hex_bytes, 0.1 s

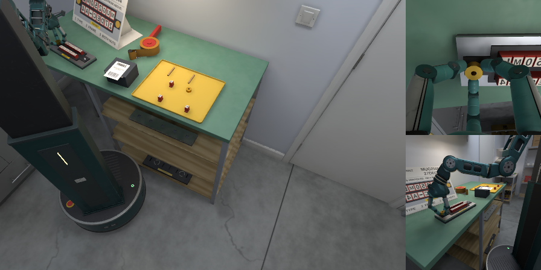R -749 893 1207, -1 100 0, 41 1 -91, 26, tips 0 -21 152, 19 11 152, -19 11 152. Base. Camera 1836, 4 82 56, 100 -5 0

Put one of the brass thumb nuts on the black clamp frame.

800800800800800800CB38007ED80181380A800800800800800800800
